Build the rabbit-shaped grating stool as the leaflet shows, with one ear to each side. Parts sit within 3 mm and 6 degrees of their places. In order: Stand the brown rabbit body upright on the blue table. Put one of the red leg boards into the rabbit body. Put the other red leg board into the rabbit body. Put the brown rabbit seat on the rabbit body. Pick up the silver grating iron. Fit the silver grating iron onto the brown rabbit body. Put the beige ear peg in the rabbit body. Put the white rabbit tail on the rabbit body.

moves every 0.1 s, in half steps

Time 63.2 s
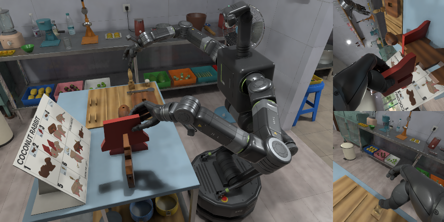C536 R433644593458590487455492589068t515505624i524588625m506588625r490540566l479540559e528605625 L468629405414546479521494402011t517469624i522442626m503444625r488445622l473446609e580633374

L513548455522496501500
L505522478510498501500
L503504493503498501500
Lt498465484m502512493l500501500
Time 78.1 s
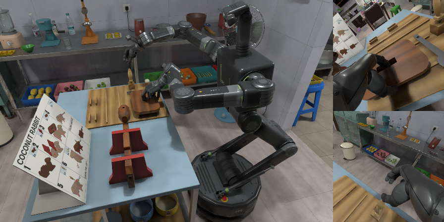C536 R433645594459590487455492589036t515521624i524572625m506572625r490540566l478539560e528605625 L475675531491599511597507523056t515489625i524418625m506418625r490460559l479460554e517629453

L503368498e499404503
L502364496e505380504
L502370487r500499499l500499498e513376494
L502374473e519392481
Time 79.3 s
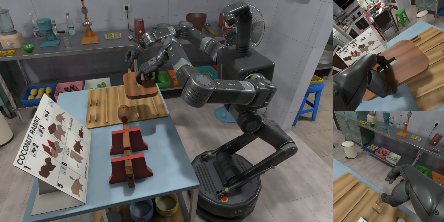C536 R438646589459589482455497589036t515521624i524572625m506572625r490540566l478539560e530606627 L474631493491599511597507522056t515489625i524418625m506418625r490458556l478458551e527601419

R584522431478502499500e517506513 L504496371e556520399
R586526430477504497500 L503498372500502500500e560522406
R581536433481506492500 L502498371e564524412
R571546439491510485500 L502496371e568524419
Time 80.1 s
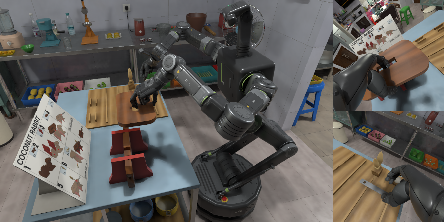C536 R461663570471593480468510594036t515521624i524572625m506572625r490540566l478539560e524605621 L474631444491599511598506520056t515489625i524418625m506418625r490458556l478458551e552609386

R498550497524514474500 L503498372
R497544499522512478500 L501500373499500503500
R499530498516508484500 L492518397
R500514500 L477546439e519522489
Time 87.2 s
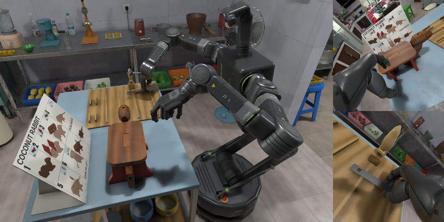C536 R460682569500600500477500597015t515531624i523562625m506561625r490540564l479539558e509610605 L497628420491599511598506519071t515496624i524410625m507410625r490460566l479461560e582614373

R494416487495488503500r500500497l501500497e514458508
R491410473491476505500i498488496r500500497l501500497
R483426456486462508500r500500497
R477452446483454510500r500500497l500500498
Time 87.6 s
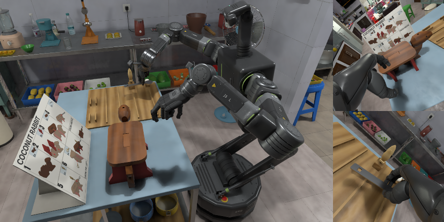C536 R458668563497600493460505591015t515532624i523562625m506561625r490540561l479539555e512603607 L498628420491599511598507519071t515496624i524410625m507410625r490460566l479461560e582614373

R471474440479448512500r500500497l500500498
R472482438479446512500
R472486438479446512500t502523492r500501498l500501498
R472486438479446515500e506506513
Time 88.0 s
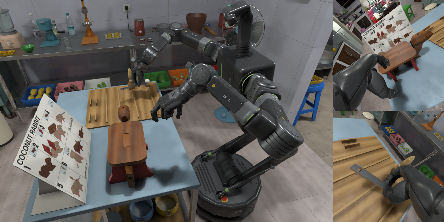C536 R452665551494598479430511571015t515532624i523562625m506561625r491540558l479540552e514604610 L498628420491599511598506519071t515496624i524410625m507410625r490460566l479461560e582614373

R473488439479446515500
R472488438478446513500m500488495r499501499l500501499
R470486439479446512500
R470488439479448512500
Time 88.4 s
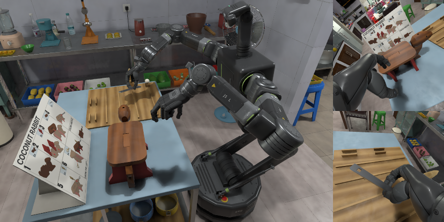C536 R446662538496593464409512540014t515532624i523562625m507561626r490541557l478541551e514606611 L498628420491599511598507519071t515496624i524410625m507410625r490460566l479461560e582614373

R470488439479448515500t501523491r500501499l500501499
R471490436478446513500e491518493
R470488434478446513500
R470490431479448512500
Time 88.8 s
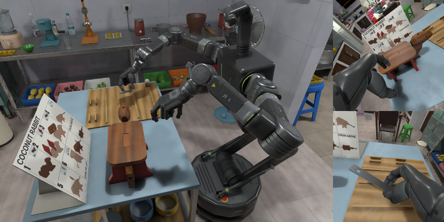C536 R441661527503588454401507508014t514532624i523561625m507561626r490542556l478542551e513610610 L498628420491599511598507519071t515496624i524410625m507410625r490460566l479461560e582614373

R477500423481454511500
R487506412483462510500
R501516416490476506500e468522451
R511520428495490503500e477506458
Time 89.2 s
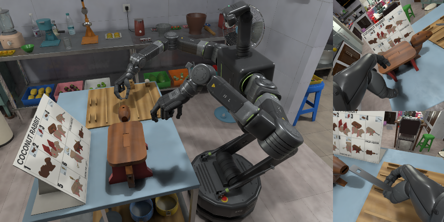C536 R438663509511584447402501481014t514532624i523561625m507561626r490542556l478542550e507615602 L497628420491599511598506519071t515496624i524410625m507410625r490460566l479461560e582614373

R512514458
hold
R503500501
hold
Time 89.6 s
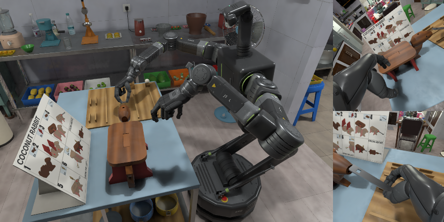C536 R439664505510584446402500481014t514532624i523561625m507561626r490542556l478542550e505615599 L498628420491599511598507519071t515496624i524410625m507410625r490460566l479461560e582614373

Rt503523492m498487494r500501500
hold
R503498501
R504504495502502503500
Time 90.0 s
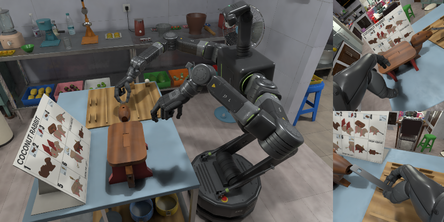C536 R439664505510584446402500481014t514532624i523561625m505561625r490543556l478542550e505615599 L498628420491599511598506519071t515496624i524410625m507410625r490460566l479461560e582614373

R504512488503504505500
R505514485503504505500
R503514489
R503512493
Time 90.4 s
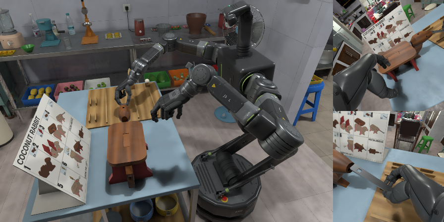C536 R439668502507585448401498483014t514532624i523561625m505561625r490543556l478542550e504615597 L498628420491599511598506519071t515496624i524410625m507410625r490460566l479461560e582614373

R502506496503500501500
R503488501514500503500
R501470506526500505500
R501456506535500507500
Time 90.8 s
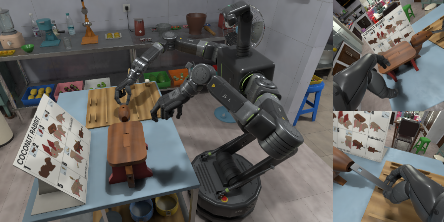C536 R439667503506589455401498483014t514532624i523561625m505561625r490543556l478542550e503613595 L498628420491599511598506519071t515496624i524410625m507410625r490460566l479461560e582614373

R502456503539500507500e494442459
R503454501540500509500
R502454496540498509500
R504454491538498510500 L503498501
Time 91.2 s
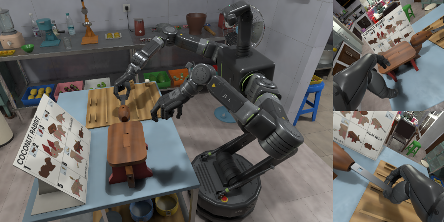C536 R439659504501598479402497483014t514532624i523561625m505561625r490543556l478542550e502603587 L498628420491599511598507519071t515496624i524410625m507410625r490460566l479461560e582614373

R505458485536500506500
R506468480525500506500
R508480474
R511492468
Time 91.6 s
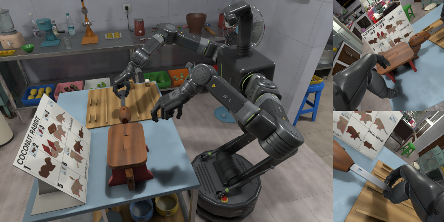C536 R439654501497600496402497482014t514531624i523561625m505561625r490543556l478542550e502597579 L498628420491599511598507519071t515496624i524410625m507410625r490460566l479461560e582614373

R511494461
R513496452e497492455
R513496448
R514496445
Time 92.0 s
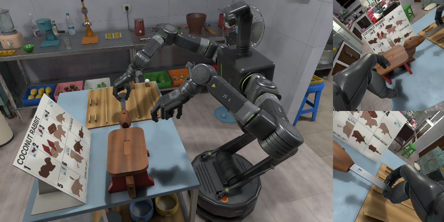C536 R441654494497600496402497482014t514531624i523561625m505561625r490543556l478542550e501596572 L498628420491599511598506519071t515496624i524410625m507410625r490460566l479461560e582614373

R515496447
R513496455
R510496466
R508496474
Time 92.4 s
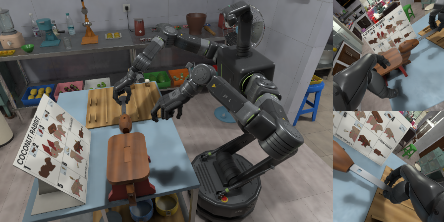C536 R442653485497600496402497482014t514531624i523561625m505561625r490543556l478542550e500596564 L498628419491599511598507519071t515496624i524410625m507410625r490460566l479461560e582614373

R508498481
hold
R502498496
hold
hold
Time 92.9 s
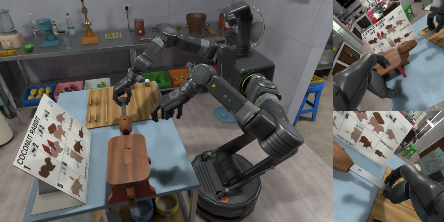C536 R443653483497600496402497482014t514531624i523561625m505561625r490543556l478542550e500596562 L498628420491599511598507519071t515496624i524410625m507410625r490460566l479461560e582614373

hold
R498498524499500498500 L492504472504500502500t500494500i500505500m500506500
R493500551495500499500 L482512439508500502500i500510500m500510500
R488510570484500496500e501512579 L472520407513500502500t500494500i500505500m500505500
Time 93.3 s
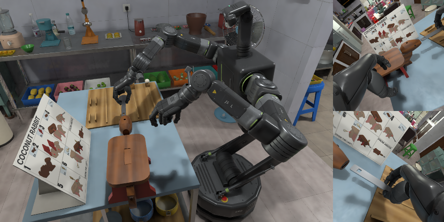C536 R442654488498600494402497482014t514531624i523561625m505561625r490543556l478542550e500597566 L495630412491599514598506519059t515491624i524417626m507418625r490460566l479461560e585615372

R492518568473500493500 L468522396514502501500t500495500i500505500m500505500
R493526562464500491500 L466524385517502501500t500499500i500501500m499500500
R496526551460500491500 L466524385517500501500t500491500i499505500m500505500r500500499l500500499
R496528547460500491500 L465524383517500501500t500498500i500502500m500501500r500499500l500501500
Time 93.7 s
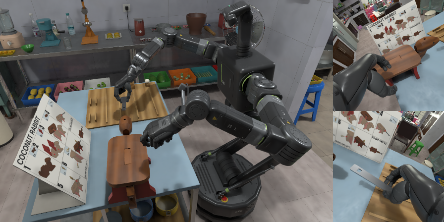C536 R441658497502597474402498483014t514531624i523561625m505561625r490543556l478542550e501603584 L489634393491597524598504518053t515487624i524420626m506420625r490460566l479461559e589619371

R496526544461500493500 L464524386515500502500t500492500i500504500m500504500r500500499e485504502
R495526543464500494500 L464524386515500502500t500501500i500499500m500499500r500500501
R497520537469500495500 L466526385515500502500
R498510524479500496500 L463534392517500501500t500503500l500499500
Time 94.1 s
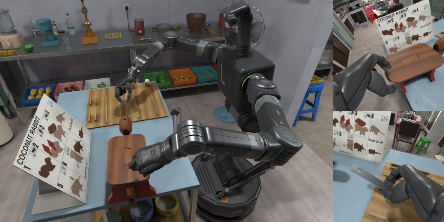C536 R440664505506587451401498483014t514531624i523561625m505561625r490543556l478542550e505613597 L481640369491593537598503518049t515484624i523421626m506421625r490460566l479462560e583620372

L461546400517500501500
L458562427518500503500
L459576452518500503500
L461586477517500501500
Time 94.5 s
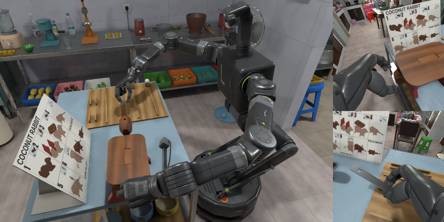C536 R440664505507585449401498483014t514531624i523561625m505561625r490543556l478542550e505614599 L472653356490587549598502518050t515485624i523421626m506420625r490460566l478461560e567623377

L463584497514500501500
L469572519512500500500
L478558534
L485542542
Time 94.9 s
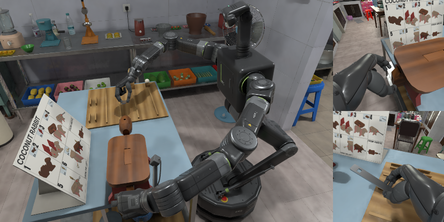C536 R440664505507585449401498483014t514531624i523561625m505561625r490543556l478542550e505614599 L466667359490583555598500518050t515485624i523421626m506420625r490460566l478461560e556629383

L491530543
L495514531501498502500
hold
hold
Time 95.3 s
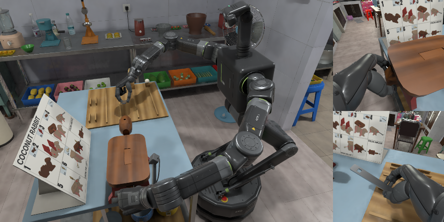C536 R440664505507585449401498483014t514531624i523561625m505561625r490543556l478542550e505614599 L465670364489583555598500518050t515485624i523421626m506420625r490460566l478461560e561633381

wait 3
L503498505
Le499492498
hold
hold
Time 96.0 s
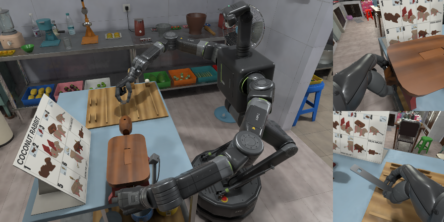C536 R440664505507585449401498483014t514531624i523561625m505561625r490543556l478542550e505614599 L465670364490583555598500518050t515485624i523421626m506420625r490460566l478461560e561632380

hold
L502496503
Lt500497500i500503500m500503500
Lt500495500i500505500m500505500
Lt500495500i500505500m500505500
Rt502524491m501489495 Lt500496500i500505500m500505500
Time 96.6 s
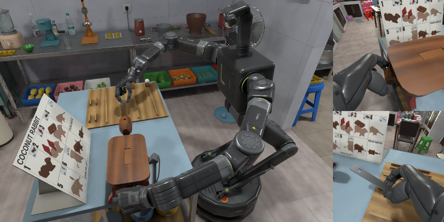C536 R440664505507585449401498483014t514531624i523561625m505561625r490543556l478542550e505614599 L465670364489583555598501518042t515481624i523425626m506425625r490460566l478461560e561632380

Lt500496500i500505500m500505500
Lt500496500i500506500m500505500
Lt500496500i500506500m500505500
Lt500496500i500506500m500505500
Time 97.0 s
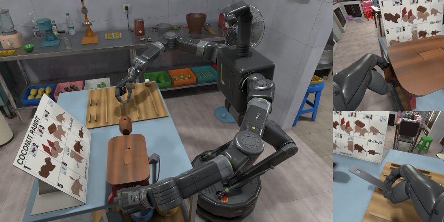C536 R440664505507585449401498483014t514531624i523561625m507561625r490543556l478542550e505614599 L465670364489583555598501518031t515477624i523432626m506431625r490460566l478461560e561632380

Lt500496500i500506500m500505500
Lt500496500i500506500m500505500
Lt500496500i500501500m500505500
Lt500495500m500505500
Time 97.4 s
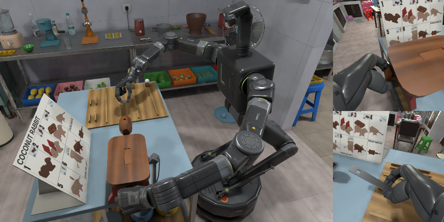C536 R440664505507585449401498483014t514531624i523561625m507561625r490543556l478542550e505614599 L465670364489583555598501518022t515473625i524436626m506436626r490460566l478461560e561632380

Lt500495499i500505499m500502499r500500499
Lt501484495i499512496m500508496r500500497l501500498
Lt502473490i498517494m499513493
Lt503471488i497518493m499515493r500500497l501500497
Lt503470488i497518494r500500497
Lr500500497l501500498
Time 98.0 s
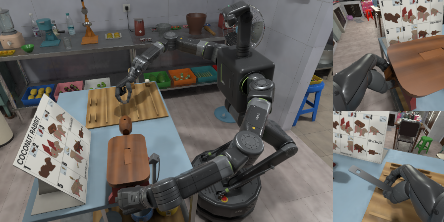C536 R440664505507585449401498483014t514531624i523561625m507561625r490543556l478542550e505614599 L465670364489583555598500518018t515470624i524438626m506437625r490460563l479461557e562632380

L501496506r500500497l500500498
L500496519r500500497l500500498
L496496535
L494496548500502500500r500499497l500499498
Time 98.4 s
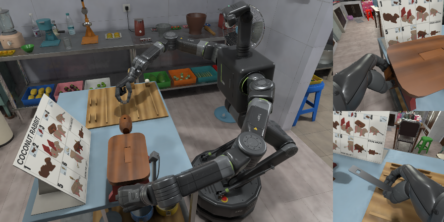C536 R440664505507586449401498483014t514531624i523561625m507561625r490543556l478542550e505614599 L465670367489583555598501519018t515471624i524438626m506437625r490460559l479460554e563632379

L491496552
L493496551
Rt504524491i499489496m498488494 L492496549r500499499l500499498
L492496549
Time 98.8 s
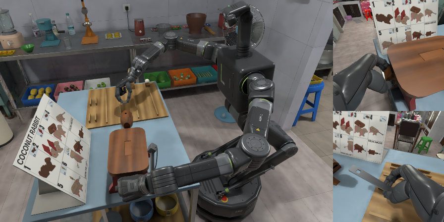C536 R440664505507585449401498483014t514531624i523561625m506561625r490543556l478542550e505614599 L463670376490583555598500518018t515471624i524438626m506437625r490459557l478459552e566632378

L492496549
L492496549t504470488r499499499
L494496548
L497496534
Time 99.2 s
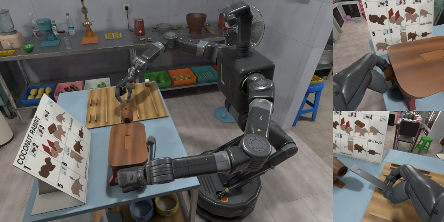C536 R440664505507585449401498483014t515531624i523561625m505560625r490543556l478542550e505614599 L462670384490583555598500518018t515471624i525438626m506437625r490458556l478459551e567633378

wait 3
Lt502484495i498509497m500508497
Lt499500500i500501500m500501500
Lt500501500i500499500m500499500
Lt500501500i500498500m500498500
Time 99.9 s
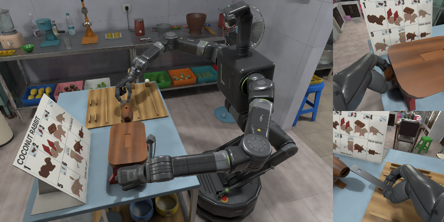C536 R440664505507585449401498483014t515531624i523561625m505560625r490543556l478542550e505614599 L462670385490583555598500518021t514473624i525437626m507436625r490458556l478459551e567633378

Lt500501500i500498500m500498500
Lt500502500i500497500m500497500
Lt501508500i500491500m500492500r500500503l500500502
Lt501512500i499487499m500487500r500501504l500501503
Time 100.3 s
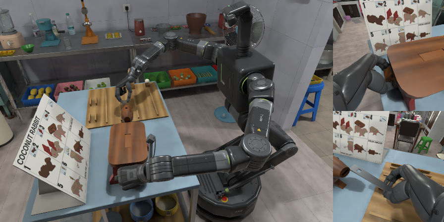C536 R440664505507585449401498483014t515531624i523561625m505560625r490543556l478542550e505614599 L462670386490583555598500518028t515476624i525432626m507432625r490458557l478459551e567633378

Lt500511500i499487499m500488500r501503505l501502506
Lt500507500r500501506
Ll500500503
Rt502524491m500489495 Lr500499503l500500502
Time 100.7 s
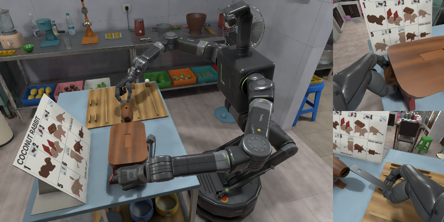C536 R440664505507585449401498483014t515531624i523561625m505560625r490543556l478542550e505614599 L462670385490583555598500518051t515486624i524420625m507420625r490460564l479460557e567633378

Lr500500502l500500502
hold
L504490491
L509478472
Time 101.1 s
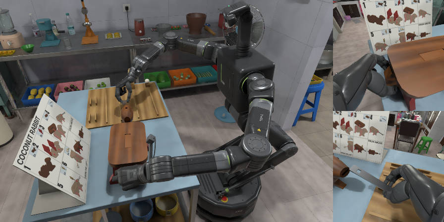C536 R440664505507585449401498483014t514531624i523561625m505561625r490543556l478542550e505614599 L462670385490583555598500518052t515487624i524419625m507420625r490460566l478460559e567633378

L517456459497500499500
L527432460493500500500
L538410475487500498500e529458487
Re500492496 L546396495481498500500e540452481
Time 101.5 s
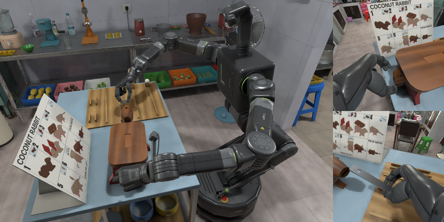C536 R440664505507585449401498483014t514531624i523561625m505561625r490543556l478542550e505614599 L466659377490585552598501518052t515487624i524419625m507420625r490460566l478460559e570628376

L554396524478498499500e547454481
L559406551476498498500
L561424575476500498500
L560440592476500498500
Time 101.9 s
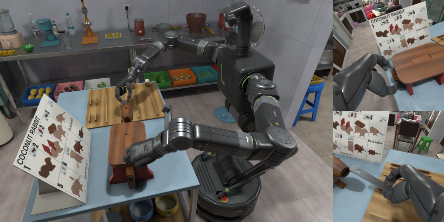C536 R440664505507585448401498483014t514531624i523561625m505561625r490543556l478542550e505613599 L477641384490592537598503519052t515487624i524419625m507420625r490460566l478460559e581621373

L560454604477500497500
L559460607479500496500
R504500500 L558462608480500498500
R511504496 L559460607478500499500
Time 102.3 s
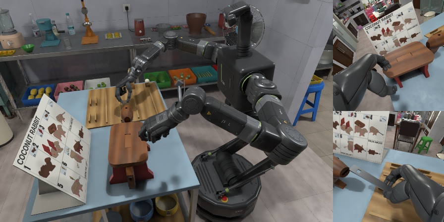C536 R440664505507585449401498483014t514531624i523561625m505561625r490543556l478542550e505613599 L487635401490596525598505519052t515487624i524419625m507420625r490460566l478460559e586618372

R517506494497500499500 L554464598480500498500
R517508494496502500500 L547468586482500497500e475474506
R516508495496502500500 L534478561487500498500
R516508492 L517488532
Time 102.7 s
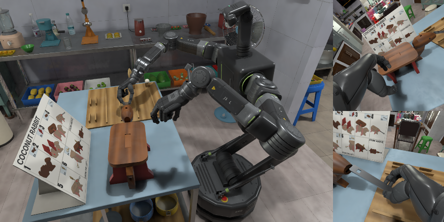C536 R443666503507584447401498484014t514531624i523561625m505561625r490543556l478542550e505614599 L497628419491599511598507519052t515487624i524419625m507420625r490460566l478460559e583614373

R515504493497500499500 L506496510
hold
hold
hold
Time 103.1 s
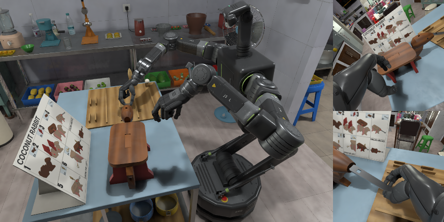C536 R444667502507584446401498484014t514531624i523561625m505561625r490543556l478542550e505615600 L498628420491599511598507519052t515487624i524419625m507420625r490460566l478460559e582614373

hold
R501500502499502498500
R500502500
R501502497
R502502496
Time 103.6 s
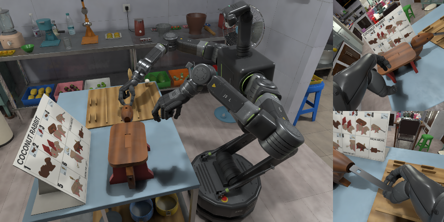C536 R444668502507584446401499485014t514531624i523561625m505561625r490543556l478542550e505616599 L498628420491599511598507519052t515487624i524419625m507420625r490460566l478460559e582614373

R503500498
R503498498503500501500
hold
hold
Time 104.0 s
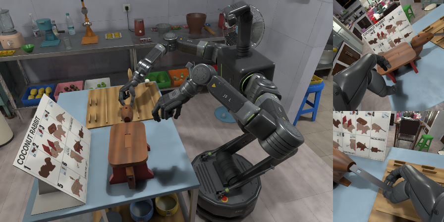C536 R444668501507584447401498485014t514531624i523561625m505561625r490543556l478542550e505615598 L498628420491599511598507519052t515487624i524419625m507420625r490460566l478460559e582614373

hold
R500490504508502502500
R500484504517502501500
R500474504525500503500
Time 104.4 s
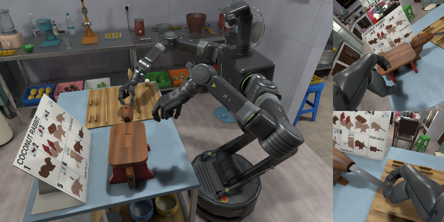C536 R444667502506588453401499486014t514531624i523561625m505561625r490543556l478542550e504614597 L498628420491599511598507519052t515487624i524419625m507420625r490460566l478460559e582614373

R500468504531500505500
R500462504534500505500
R502462503534500505500e495448461
R503462501534500505500
